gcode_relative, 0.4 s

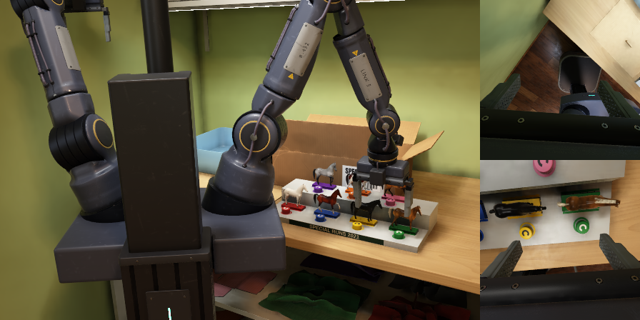R 74 -494 92, 9 -7 -99, -59 -80 0, 110. L 457 264 504, 0 0 -100, 0 -100 0, 110. Base. Camera -997 -123 565, 95 -3 -30, -4 -100 -4

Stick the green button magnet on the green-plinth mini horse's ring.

T1 G91 G1 X25.3 Y48.3 Z73.8 A-0.3 B-0.5 C-0.1 S109.9
